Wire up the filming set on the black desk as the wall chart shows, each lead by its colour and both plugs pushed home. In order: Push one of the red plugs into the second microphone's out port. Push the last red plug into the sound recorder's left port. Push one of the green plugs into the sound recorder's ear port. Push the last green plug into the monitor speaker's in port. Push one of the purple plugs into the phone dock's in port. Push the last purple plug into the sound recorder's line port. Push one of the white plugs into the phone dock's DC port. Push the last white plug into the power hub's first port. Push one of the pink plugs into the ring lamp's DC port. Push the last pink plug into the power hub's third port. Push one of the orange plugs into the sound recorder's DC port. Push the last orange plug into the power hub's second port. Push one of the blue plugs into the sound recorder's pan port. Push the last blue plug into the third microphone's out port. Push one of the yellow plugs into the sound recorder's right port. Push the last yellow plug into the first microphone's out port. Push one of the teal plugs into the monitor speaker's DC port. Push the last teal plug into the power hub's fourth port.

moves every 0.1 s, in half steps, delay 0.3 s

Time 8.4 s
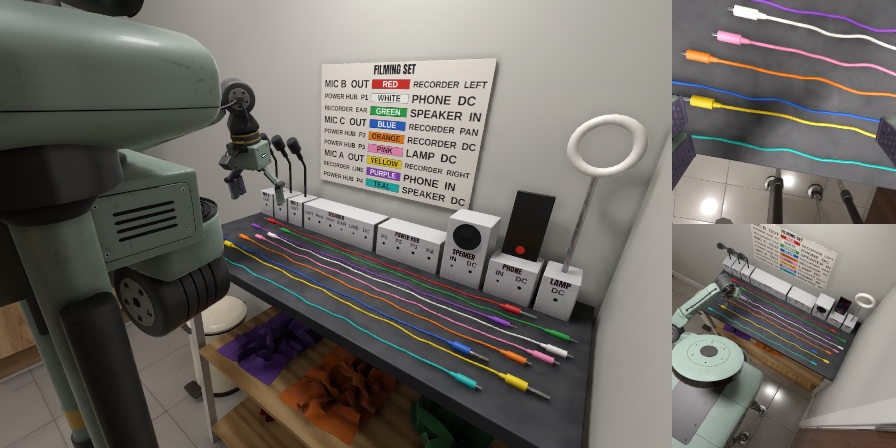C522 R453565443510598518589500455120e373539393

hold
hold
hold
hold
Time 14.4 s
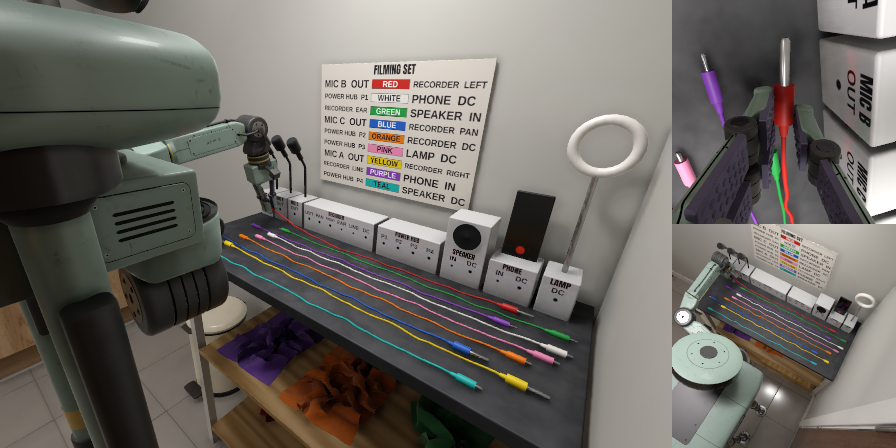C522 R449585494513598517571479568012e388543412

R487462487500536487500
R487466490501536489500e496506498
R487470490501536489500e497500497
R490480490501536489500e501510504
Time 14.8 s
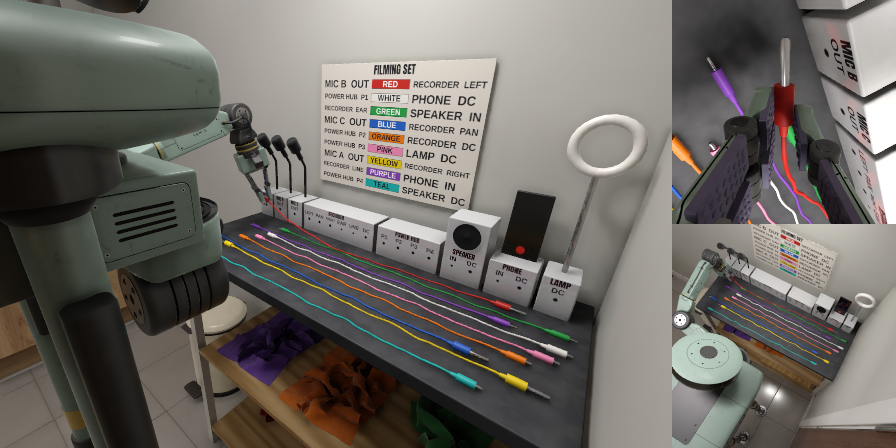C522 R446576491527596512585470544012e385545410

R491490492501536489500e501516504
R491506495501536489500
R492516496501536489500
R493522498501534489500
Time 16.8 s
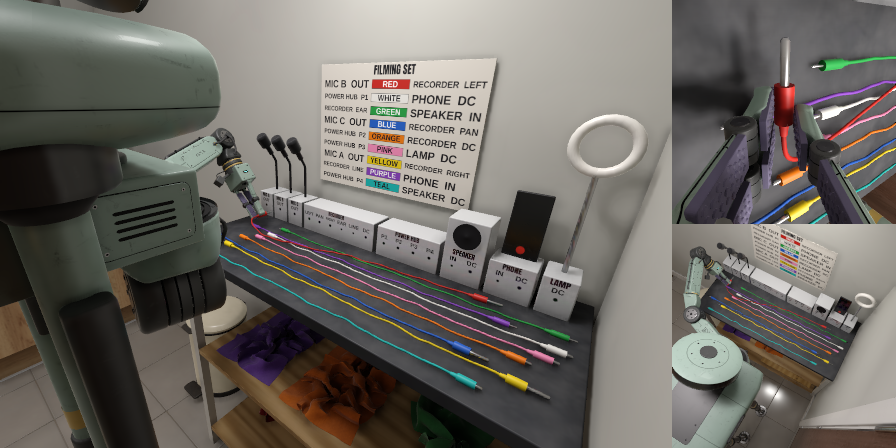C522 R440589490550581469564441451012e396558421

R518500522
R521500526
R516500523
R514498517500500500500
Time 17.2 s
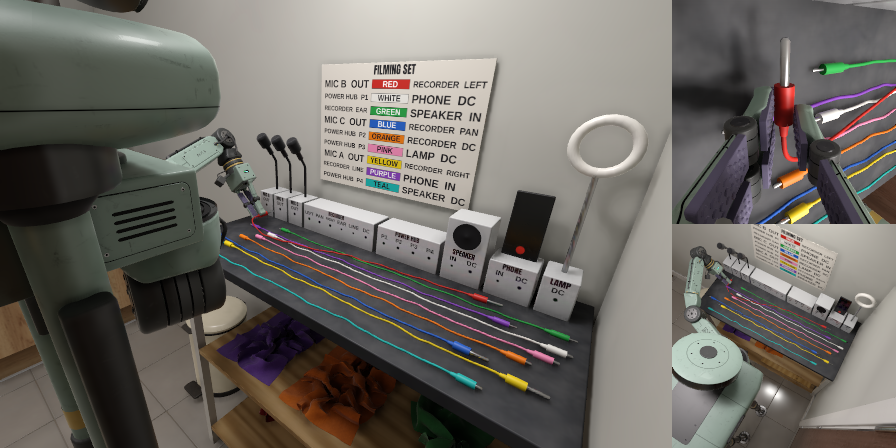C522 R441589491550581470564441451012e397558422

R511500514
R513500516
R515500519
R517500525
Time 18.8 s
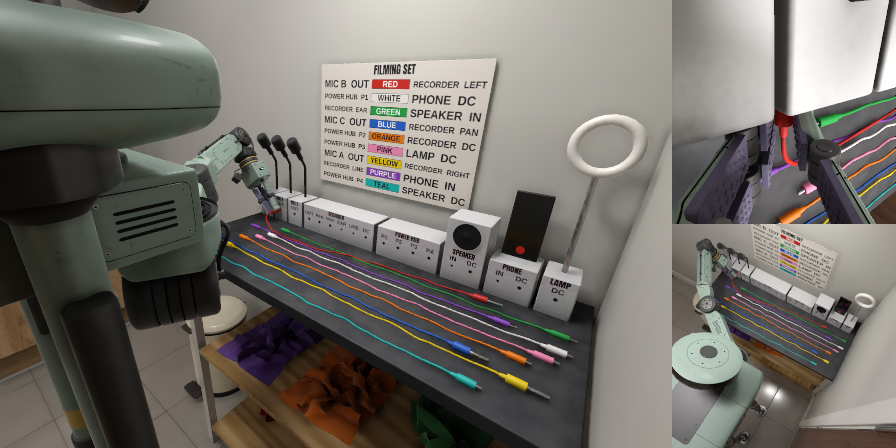C522 R450589502550581469564441451012e418555432

hold
hold
R497498500
R487486497
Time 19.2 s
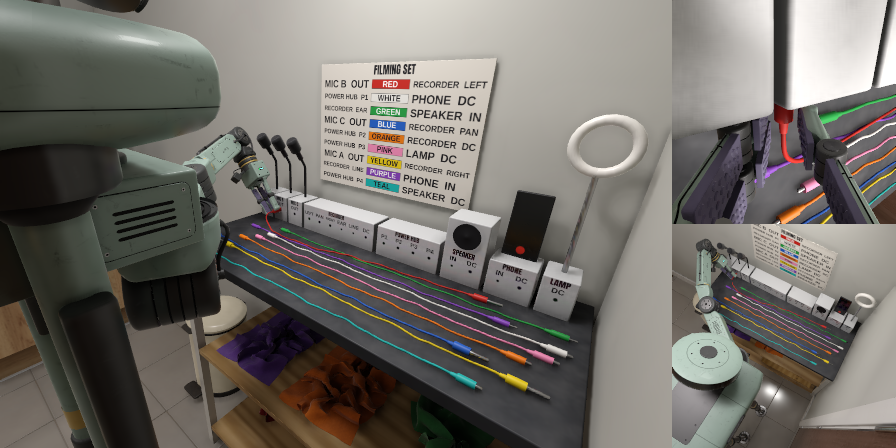C522 R449589501550581470564441451021e417555431

R480474491500502500500
R487470472504508499500e449488482
R500472449507514499500e417494467
R507474435508516501500e411498456
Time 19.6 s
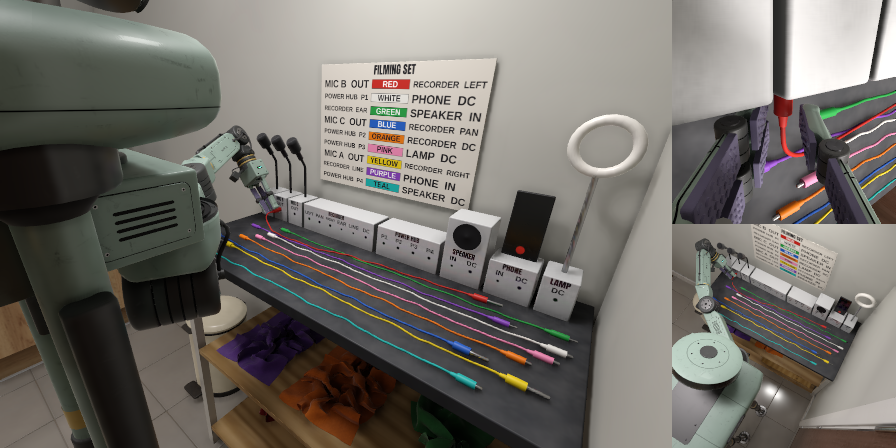C522 R448587501550581469564441451022e417555431

R521472424511520501500e419484450
R541474410516526500500e427480454
R561482410516528500500e448490465
R575490418514528499500e471494477
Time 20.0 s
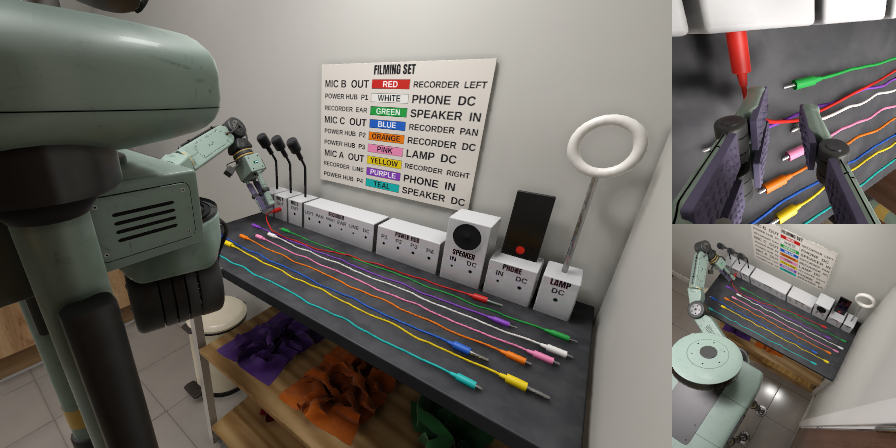C522 R448581491547583469560445442022e403553425

R586498425513530500500
R588500431514528501500
R592502433516528500500e508500507
R592502433514528499500e517490512
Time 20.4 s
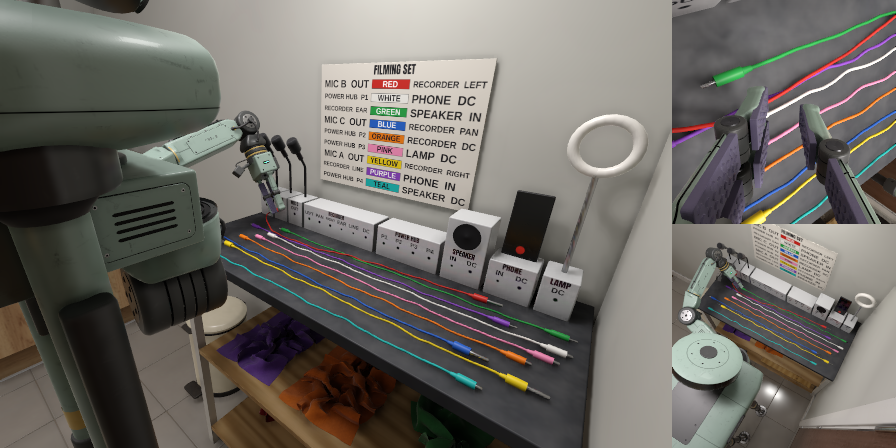C522 R459578475541587471548452427022e391550417

R591502431513528500500e527490517
R591502431514528501500e531492519
R591502434516526500500e535490521
R591500434514526499500e542486523
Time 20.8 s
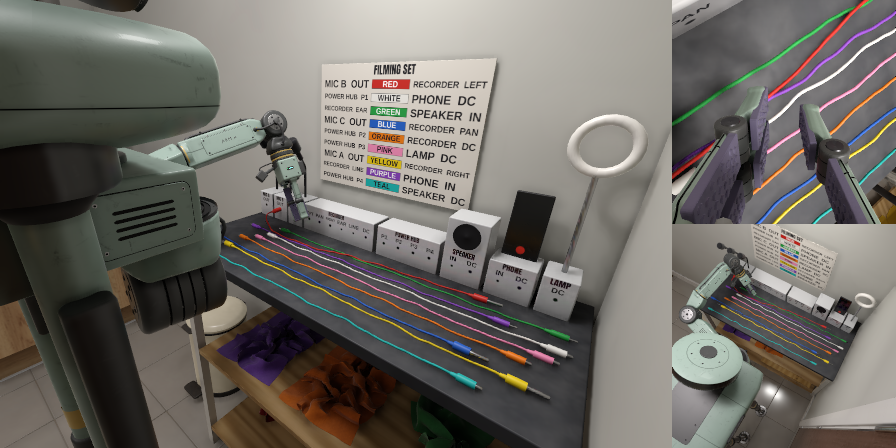C522 R477579460534590473533462414022e393549418

R591502431516528500500e551482525
R589502436516528500500e557482526
R591502434516528500500e568492530
R592502433516528500500e578500532
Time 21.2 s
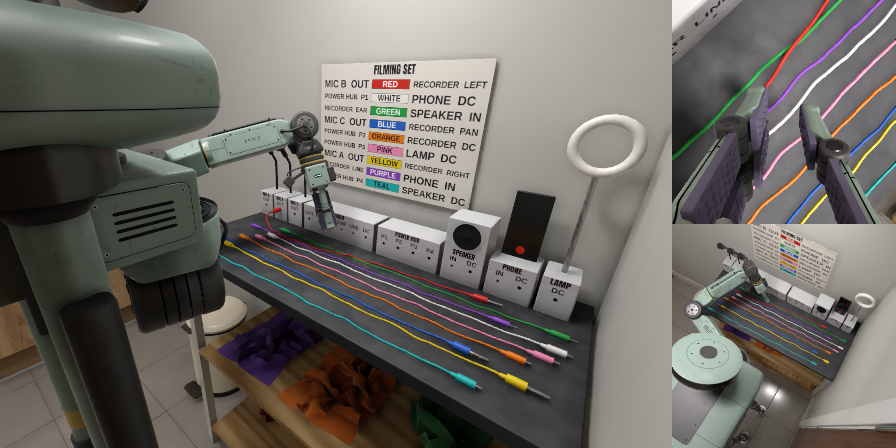C522 R499579445527593477513473405022e401546422

R590502433516526500500e581492527
R590500433514526499500e583480520
R590502433516528500500e589474515
R592502433516528500500e598474510
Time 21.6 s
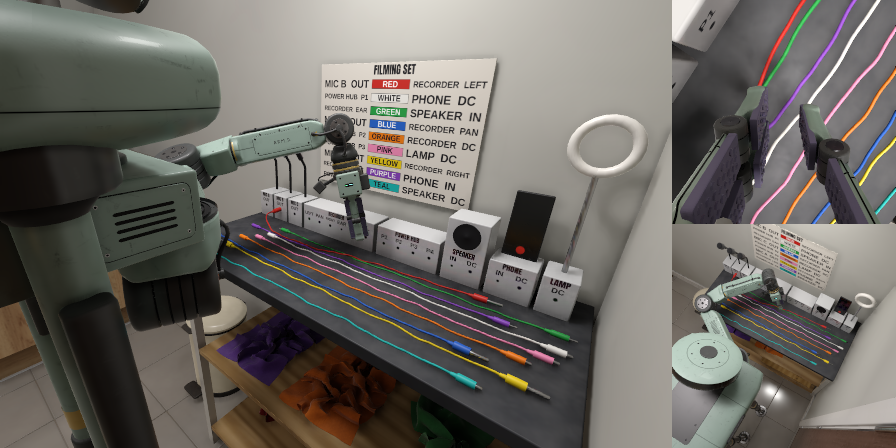C522 R518580431522596483493485401022e415544429

R591502434516526500500e599476505
R588502434516526500500e601476498
R591502434516528500500e606476491
R589504438514526499500e604482485
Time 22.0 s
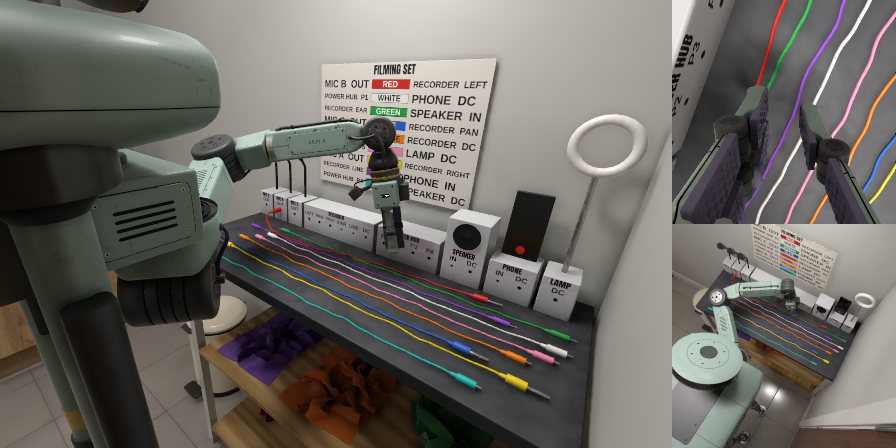C522 R537580417519598490474495404022e435539432

R594514442514526499500e610490480
R595526452516526500500e605498477
R587536468513524500500e592506477
R573538482510518500500
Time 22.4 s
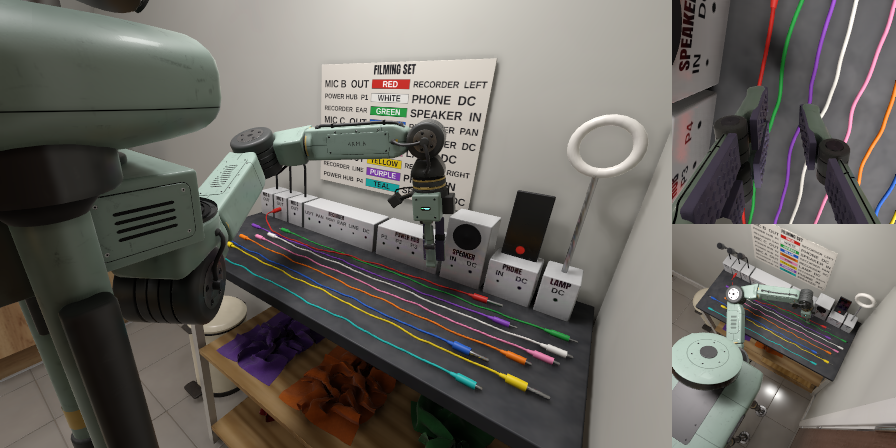C522 R553581405517598497457504410022e457534430

R549530494507512499500
R527518499
R511508501503502497500
hold
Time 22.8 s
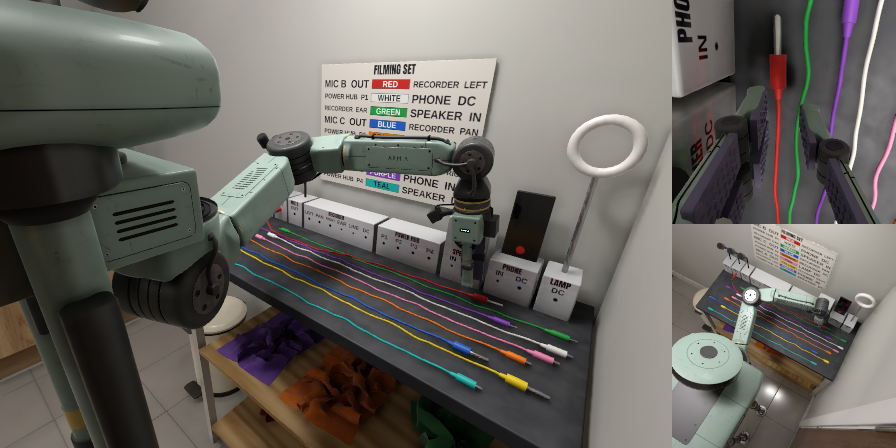C522 R573588397516599504442512420022e477535426

hold
hold
R500502500500498503496
R503506497501494507500
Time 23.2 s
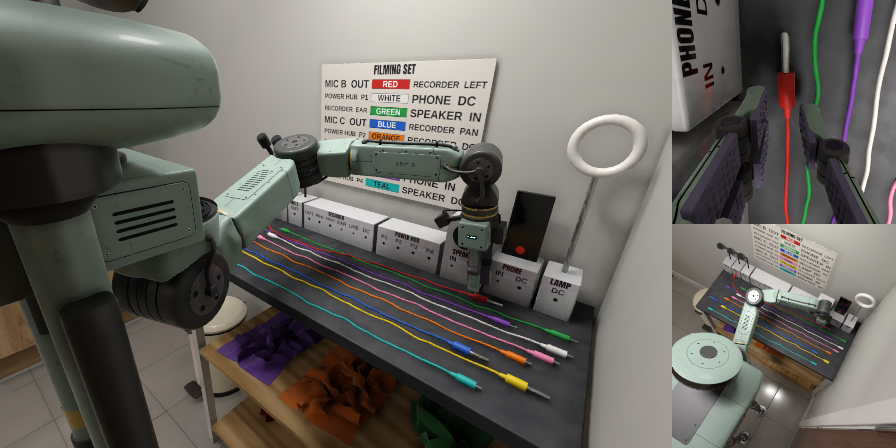C522 R576590397517598505440514421022e481536425

R505512496502494512500
R505518496502494512500
R504524499
R504528502
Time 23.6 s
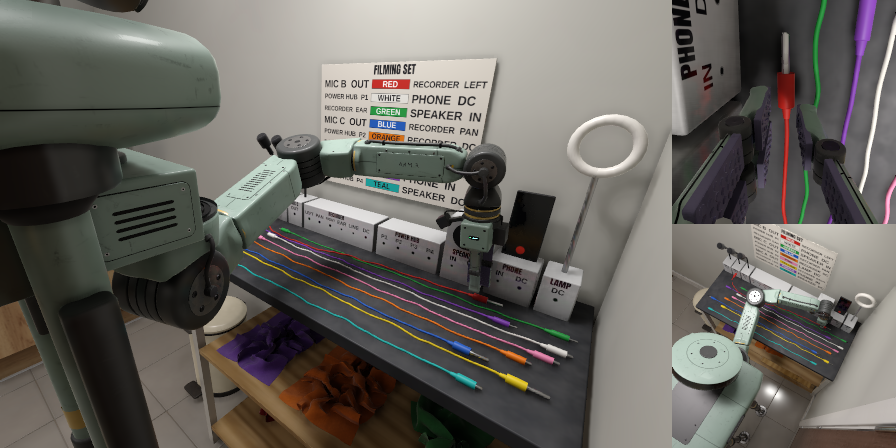C522 R576590397514599505442513420018e482536424

R503522500
R501514502
hold
R500502500
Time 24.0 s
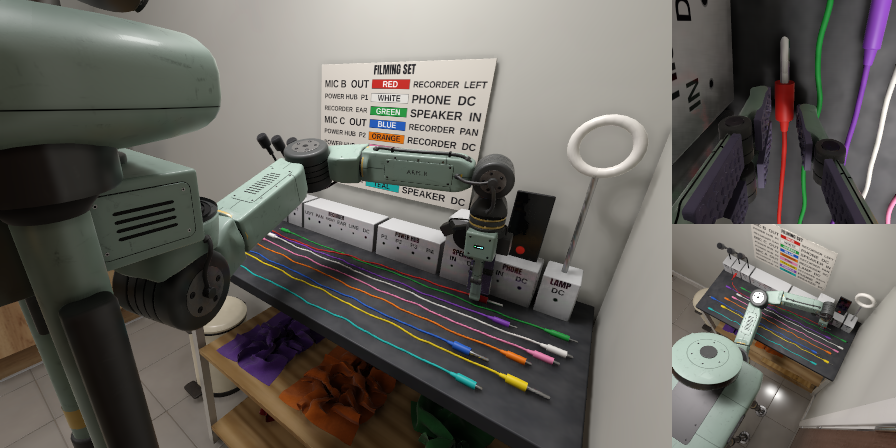C522 R577595396509599506443510418018e486538423

R500500500500498500482
hold
R500500500
hold
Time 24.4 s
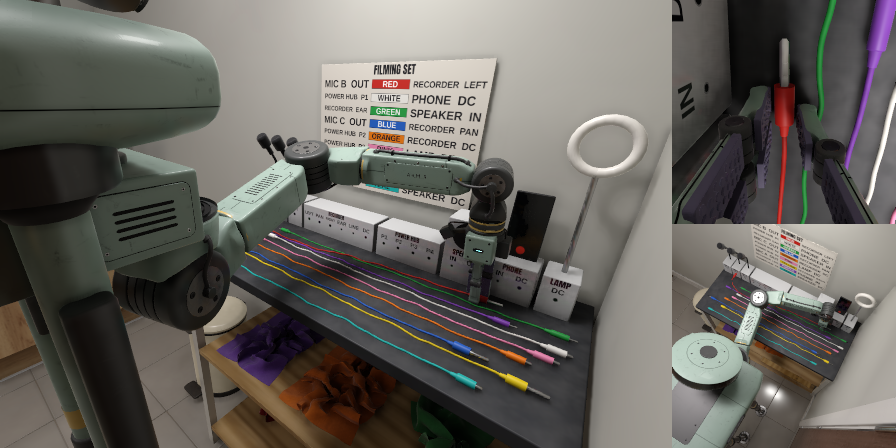C522 R577597396509599506443511418018e486539423

hold
hold
hold
hold
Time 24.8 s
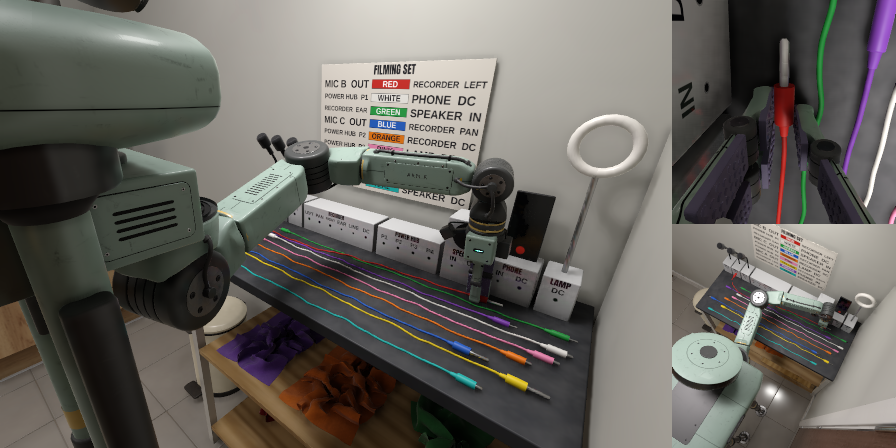C522 R577597396509599507444511418013e486539423

R499482498e499486496
R494464499500498500500e495474494
R484448500500488500500
R474442500500476500500e484480500
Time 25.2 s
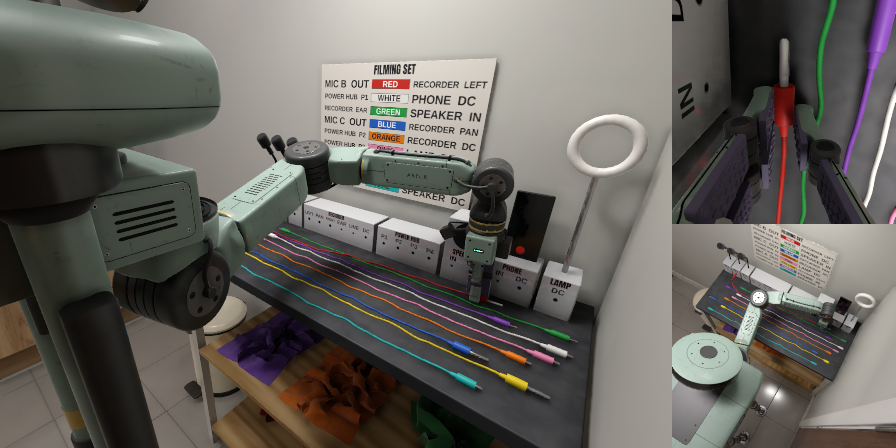C522 R577597396509599507444511418013e486539423

R468446502500468500500e484492505
R467456504500464503500
R467462504500462503500
R466460502498462501500
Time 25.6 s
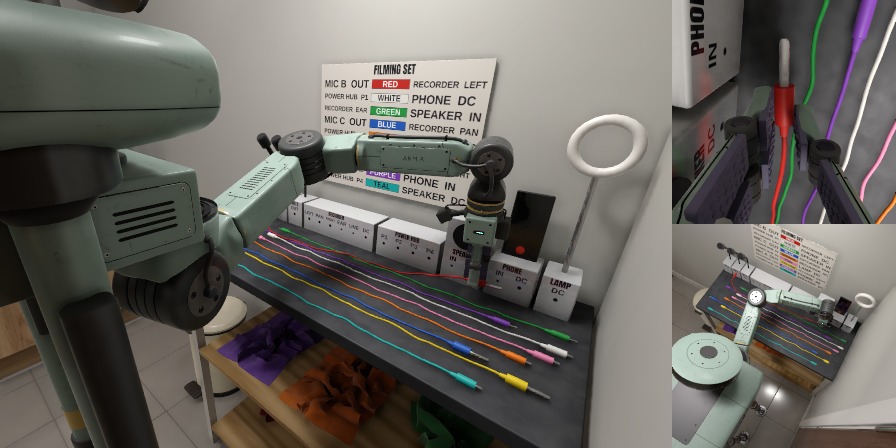C522 R573585396509599508454511412012e484534422

R467460504500462500500
R464460506500462500500
R458466511498464501500e472494507
R446472523498464501500e461504516
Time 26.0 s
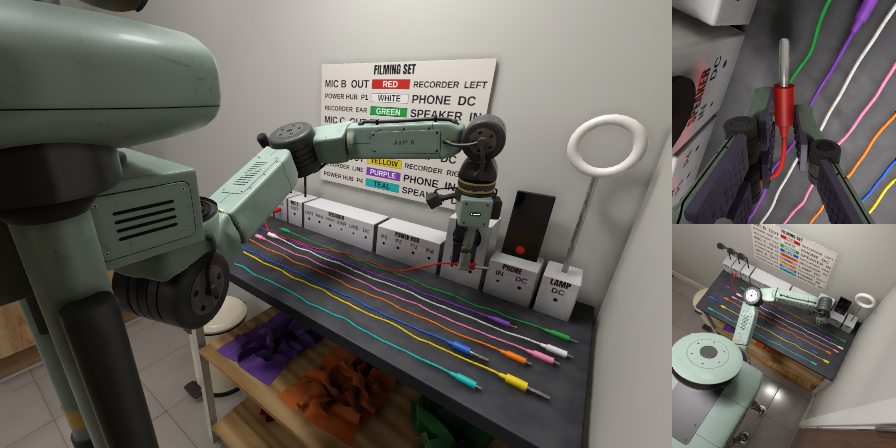C522 R566577397506599509480510403012e479530423

R432486540498464501500
R420498554501466502500
R412508563501472502500e408504520
R412514566498476501500e406508517
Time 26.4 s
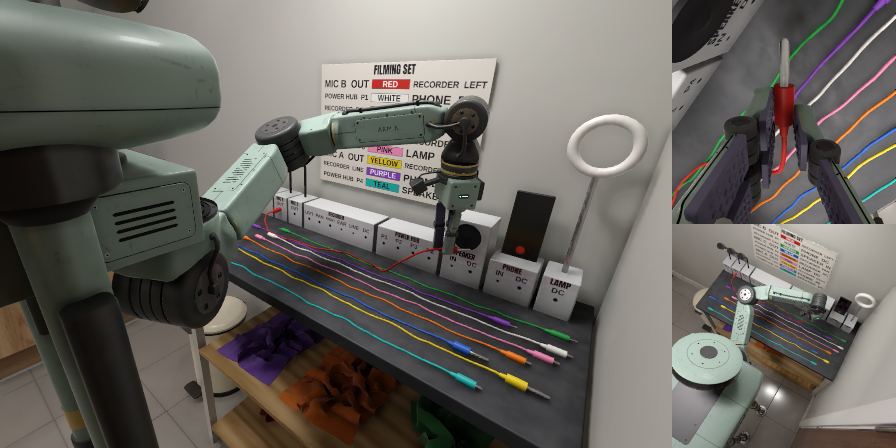C522 R556570400504599510506510401012e472528424

R413516568498476501500e405512513
R413518568500476503500e407514509
R413518568501476502500e407514503
R413516568501478502500e409516499
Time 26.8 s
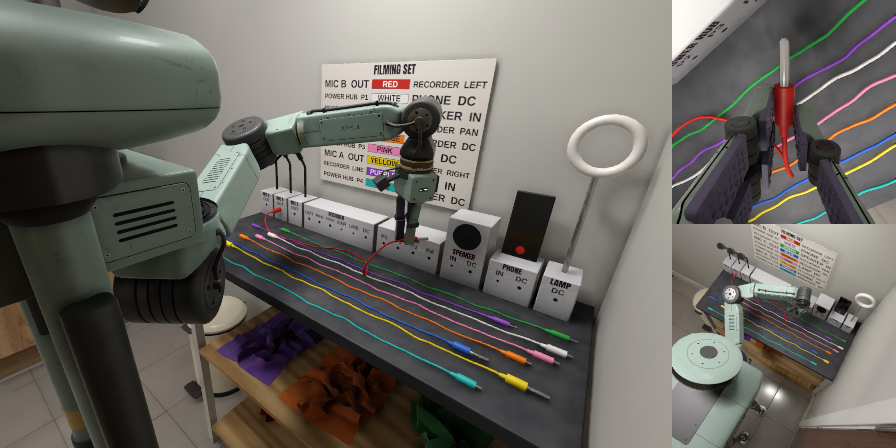C522 R538572413502599511526510404012e454529429

R415516566500478500500e410504488
R415516566498478501500e414498482
R413516568501476502500e418504481
R413516568501476502500e424514482
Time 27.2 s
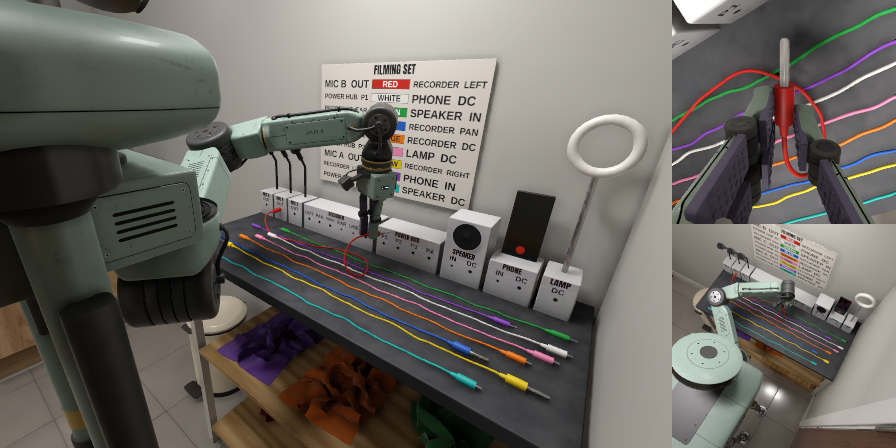C522 R520576428499599511542510410012e434532430

R413518568501476502500e427518479
R415516566500478500500e434520479
R413516568500476500500e437516476
R415516566500476500500e444514476
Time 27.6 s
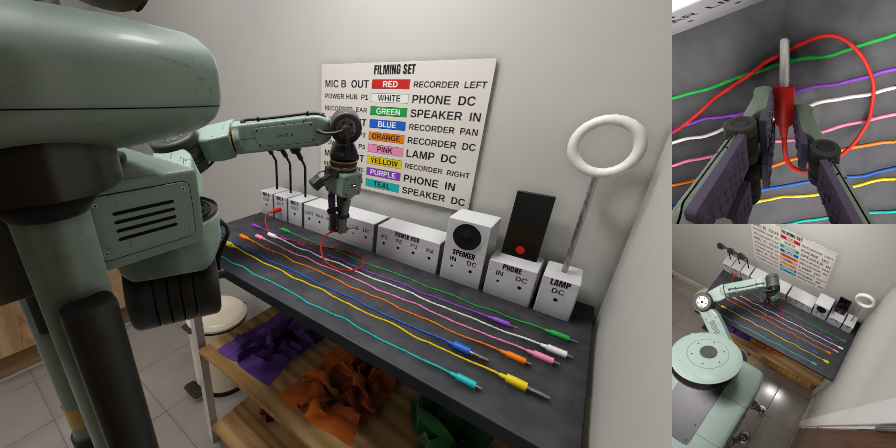C522 R502579442497599511557510418012e416534426

R418520567501478502500e451516478
R420522570501478502500e463518483
R438522566501482502500e477516490
R451524560501486502500e486514496
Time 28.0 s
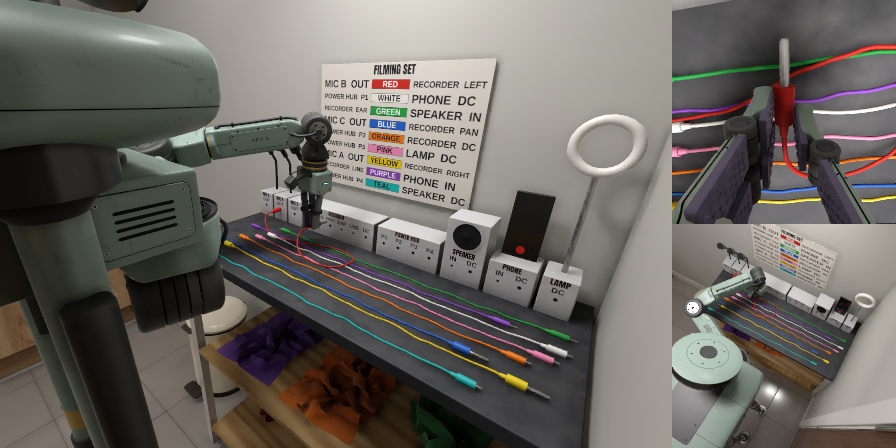C522 R483583456496599510570510429012e403537421

R473520540501492502500e496510501
R488512523e497504500
R496504508
R500500503500500500500
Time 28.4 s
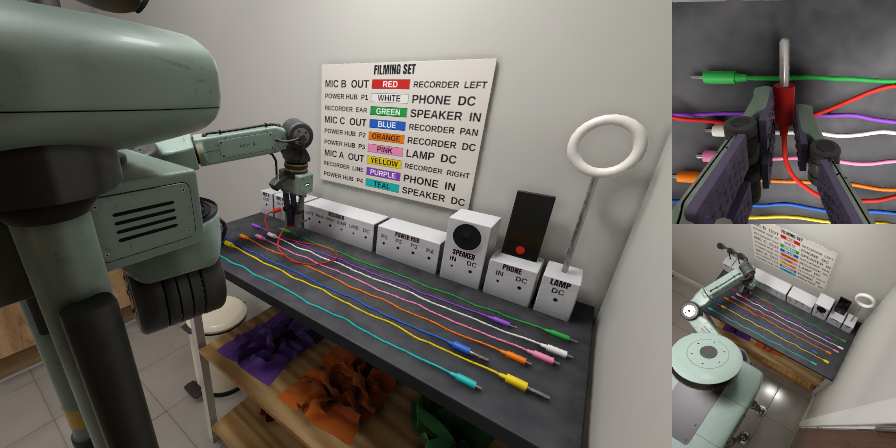C522 R471588469494599509578510438012e397541419

hold
hold
R510498510
R518498522
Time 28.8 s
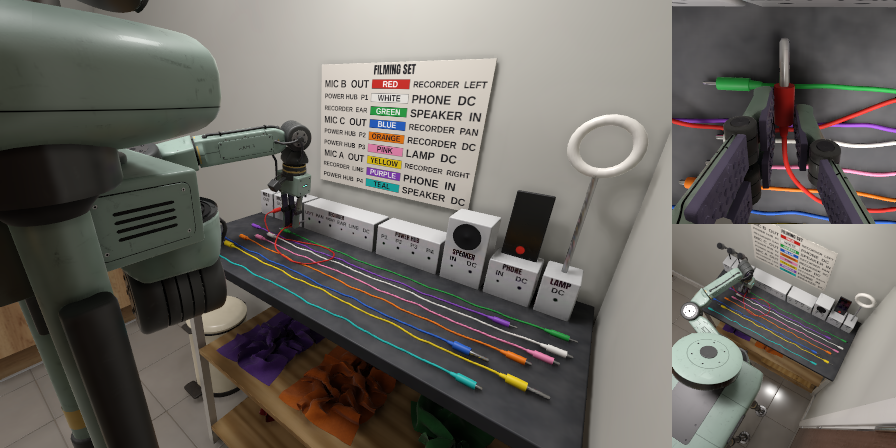C522 R470589471494599509579510439012e397542419

R518500522
R513502516
R513500516
R515500519
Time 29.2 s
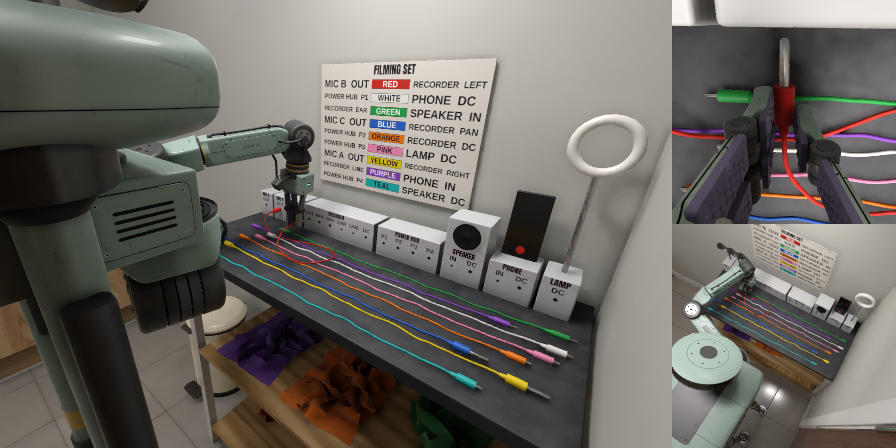C522 R472588473494599509578510439012e400542420

R516500520
R518500522
R519500523
R520500525503498497500
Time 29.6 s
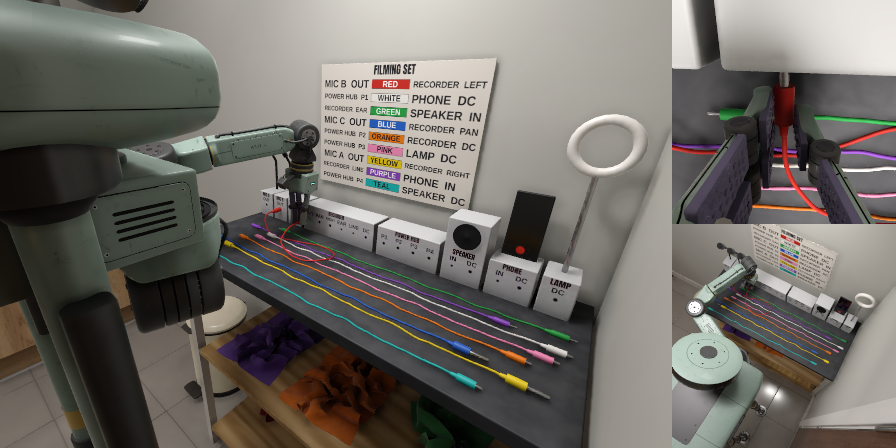C522 R475588477494599509578510439012e403542423

R518500522e514494504
R509500511
R503500503
R499500498
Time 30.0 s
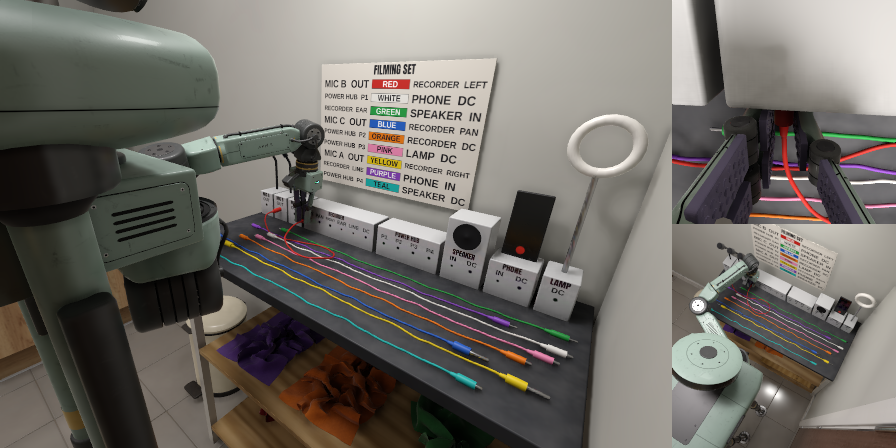C522 R477588480493599508579510439012e408543425

R497500497
hold
hold
R499500498500500500510
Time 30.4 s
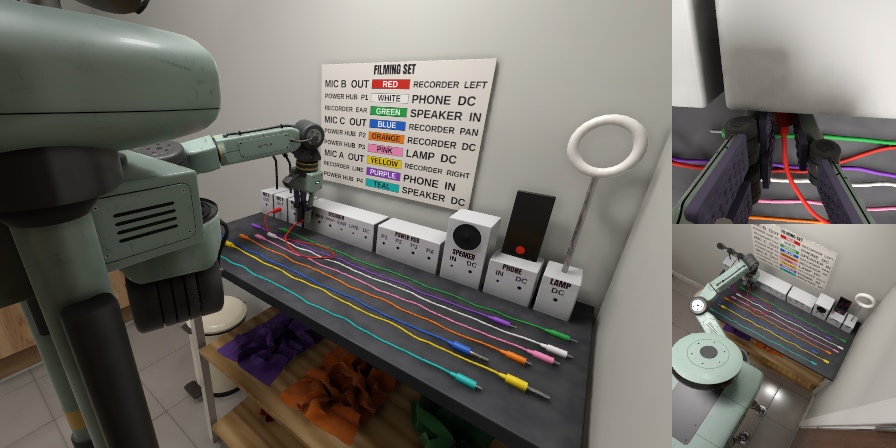C522 R478588480494599509579510439012e408542425

R499500498500500500509
hold
hold
R499490496
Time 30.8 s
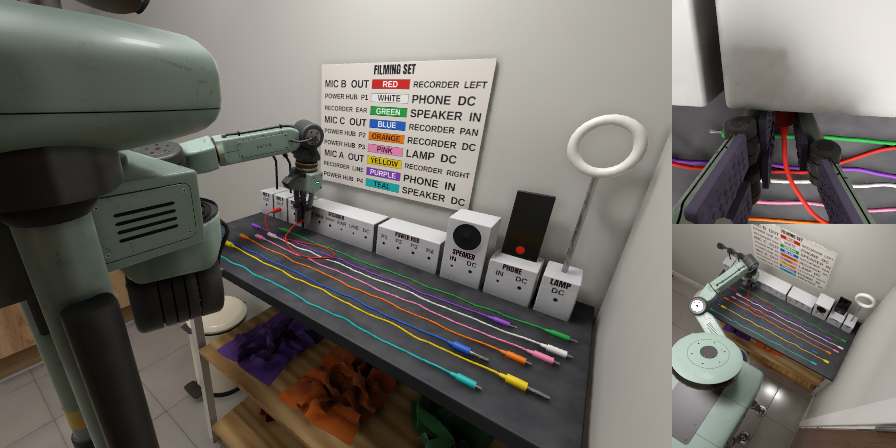C522 R478588480494599509579510439013e407542425

R494474489
R481462479500490500496
R465460469500478497500
R459466471502468496500e462478472
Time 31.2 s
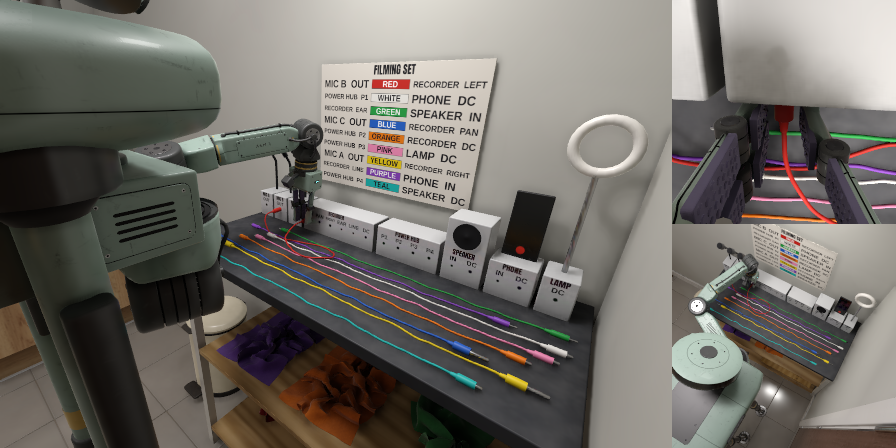C522 R477588480494599509579510439022e407542424

R465476479501462494500e470480475
R480488491499462496500e486486486
R492498499499462496500
R498502504502462496500
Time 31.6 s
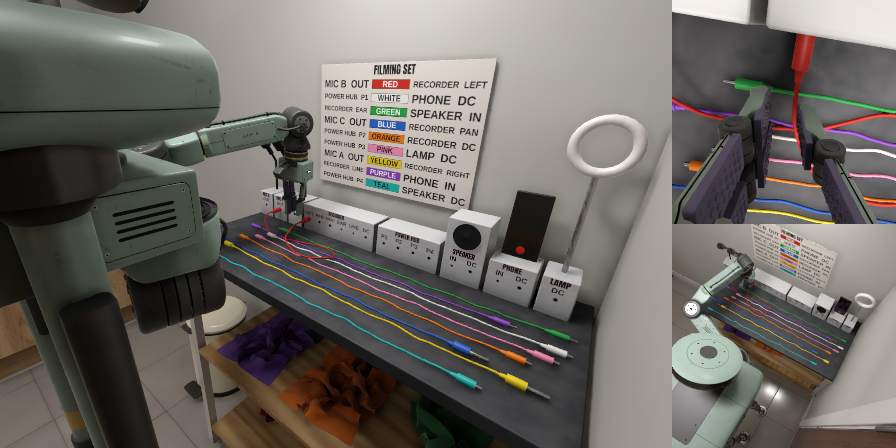C522 R470579474495599510588509454018e401538420

R499502506502462496500
R499502506501462494500
R501502507501462494500e502494499
R499504506502462496500
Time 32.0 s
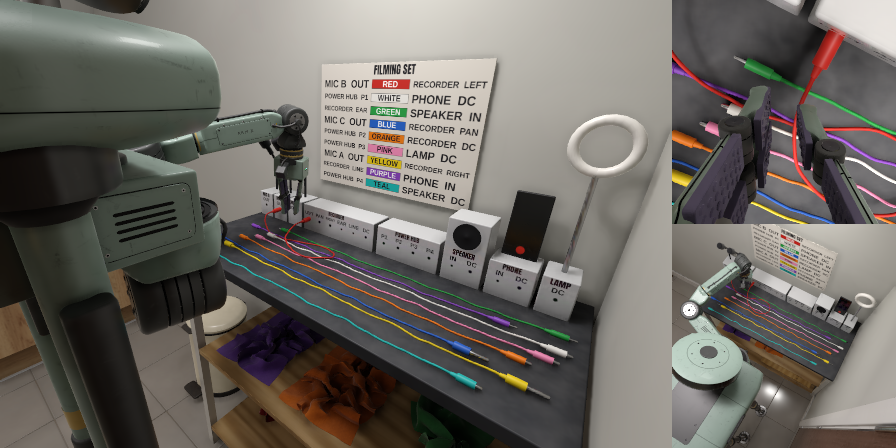C522 R469579473496599509598506480018e398536418

R499504506502464496500
R499504506501462494500
R498502507501462494500
R499502506501462494500e500490497
